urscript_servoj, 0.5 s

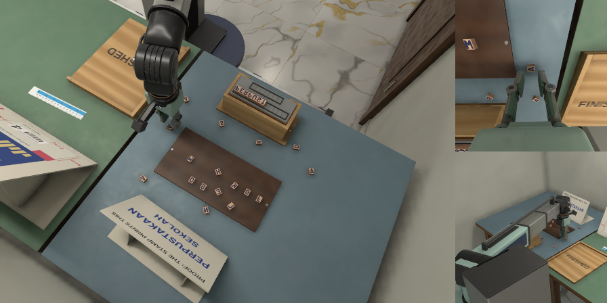R joints 69 83 164 143 0 -84 -160, 329 -708 38, 0 0 -100, -100 -2 0, 26. Torso joints 644. Camera 603 -979 743, -13 36 -92, 86 50 7
servoj([1.1964, 1.4552, 0.164, 0.143, 0.0025, -1.4590, -2.7845])
rq_move(186)
set_torso([0.644])

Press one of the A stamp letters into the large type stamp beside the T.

servoj([1.1964, 1.4447, 0.164, 0.144, 0.0014, -1.4472, -2.8046])
